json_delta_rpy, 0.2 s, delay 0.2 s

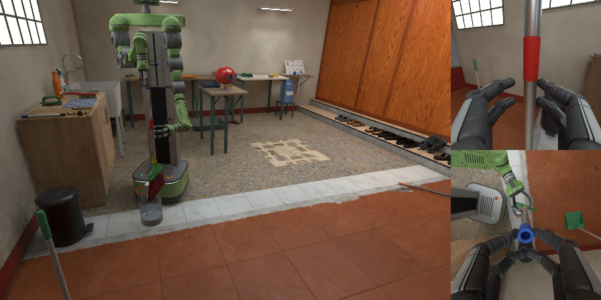R 503 138 1097, 1 -1 -100, 95 31 0, 18, tips 18 -17 147, 18 17 147, -18 7 143, -18 -6 143. L 498 160 785, 71 -71 0, -71 -71 0, 36, tips 18 26 147, 18 -26 147, -18 -26 147, -18 26 147. Base. Camera 2040 807 1347, -92 -9 -39, -11 99 2

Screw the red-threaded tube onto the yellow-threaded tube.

{"right": {"grip": 0.02}, "left": {"position": {"x": -3.3, "y": -1.7, "z": 0.8}, "grip": 0.19, "thumb": {"thumb_x": 0.0, "thumb_y": -7.1, "thumb_z": -2.0}, "index": {"index_x": 0.0, "index_y": 10.1, "index_z": -2.9}, "middle": {"middle_x": 0.0, "middle_y": 10.7, "middle_z": -3.2}, "ring": {"ring_x": 0.0, "ring_y": -11.2, "ring_z": -3.0}}}
